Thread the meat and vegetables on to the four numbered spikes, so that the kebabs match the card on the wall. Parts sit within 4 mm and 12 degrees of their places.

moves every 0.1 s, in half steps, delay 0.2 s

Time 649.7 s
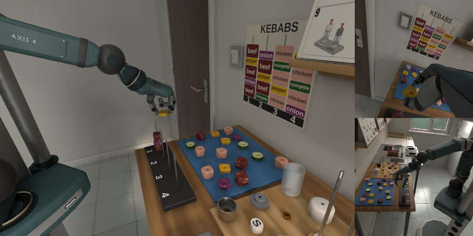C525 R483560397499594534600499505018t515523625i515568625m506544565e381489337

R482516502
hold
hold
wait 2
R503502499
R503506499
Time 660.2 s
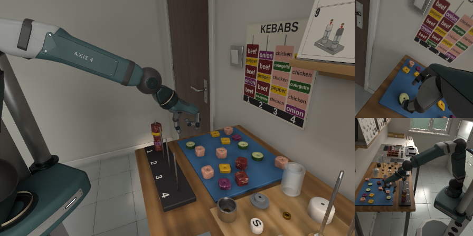C525 R504583399496598517598500520029t515517625i516577625m506544574e405494348

R501526498
hold
hold
R500500500
R500504500t500505500i500496500
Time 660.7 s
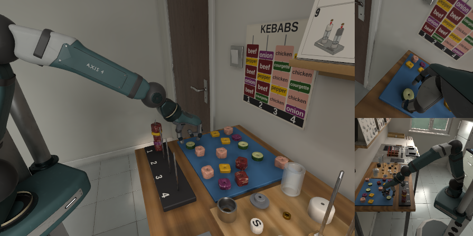C525 R505592399496599515598500522029t515517625i516577625m506544574e410496350

R501518498
R499530496t500505500i500496500
R499524496t500505500i500496500
Rt500505500i500496500
R500500500t500505500i500496500
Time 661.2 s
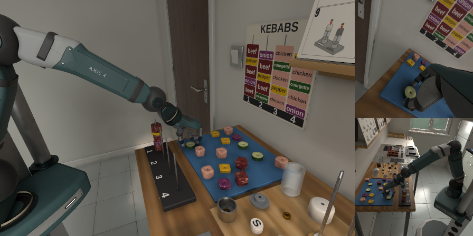C525 R505596399496599515598500522022t515522625i516573625m506544574e412497351

Rt500502499i500498500
Rt500506498i500494499m500500498
Rm500500497
Rt500507499i500493499m500500497
Rm500500497
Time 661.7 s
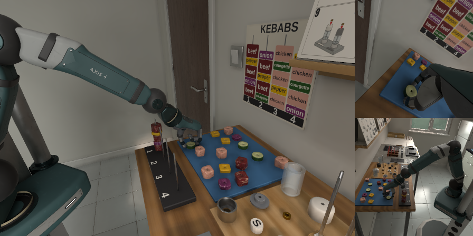C525 R505597399496599515598500522018t515525624i515572625m506544573e412497351

R500496500i501493499m500500497
R497472497m500500497
R494444494
R482418485500502500500m500500497
R470406477
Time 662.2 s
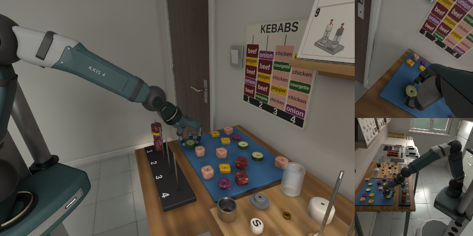C525 R505593399496599515598500522017t515525624i515571626m506544568e411497350

R458402468500502500500
R450408461500504500500
R443416457500504500500
R438424453500506500500
R437440450499506502500
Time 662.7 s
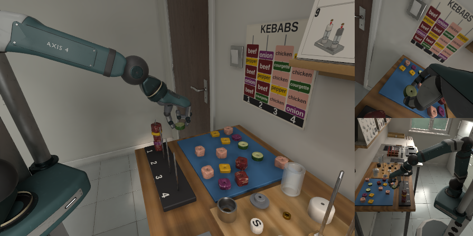C525 R496570391497599516598500519017t515525624i515571626m506544565e394491342

R443460452499506502500
R459492466
R476516479
R491518490
R497508497499500502500
